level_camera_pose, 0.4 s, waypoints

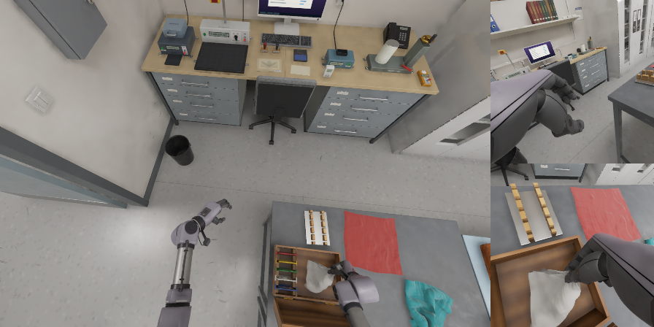R 391 984 -87, -42 90 -15, 73 43 53, 0, tips 13 38 126, 21 52 126, 5 52 126, -12 43 56, -28 40 51. L -89 887 151, 47 88 10, -39 30 -87, 43, tips 15 -18 124, 23 -76 125, 5 -76 125, -11 -40 66, -27 -37 59. Base. Camera 1867, 0 91 41, 100 0 0
R598746228458590485573543553000t500500500i500500500m500500500r500500500l500500500 L478722288547588510461530413043t500500500i500500500m500500500r500500500l500500500 B500500500

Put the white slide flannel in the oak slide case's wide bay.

R602747227456589484573545550001t505529489i499487495m500489493l500500501
